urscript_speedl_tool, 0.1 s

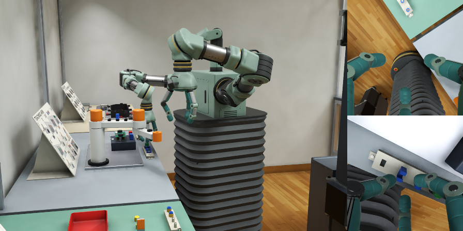R -137 451 1802, 0 100 0, -14 0 99, 30, tips 0 -23 147, 20 11 147, -20 11 147. L 28 223 1187, 0 100 0, -100 0 -10, 62, tips 0 38 146, 34 -19 147, -34 -19 147. Base. Camera 522, 0 18 98, 100 1 0

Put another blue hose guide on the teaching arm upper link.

speedl(in_tool([-0.003, 0.006, 0.014, 0.03, 0.01, -0.06]), a=5) # right
rq_move(201) # right
set_thumb([0.000, 0.000, 0.000]) # right
set_index([0.000, 0.000, 0.000]) # right
set_middle([0.000, 0.000, 0.000]) # right
speedl(in_tool([0.000, 0.000, 0.000, 0.00, 0.00, 0.00]), a=5) # left
rq_move(145) # left
set_thumb([0.000, 0.000, 0.000]) # left
set_index([0.000, 0.000, 0.000]) # left
set_middle([0.000, 0.000, 0.000]) # left
set_base([0.000, 0.000, 0.00])
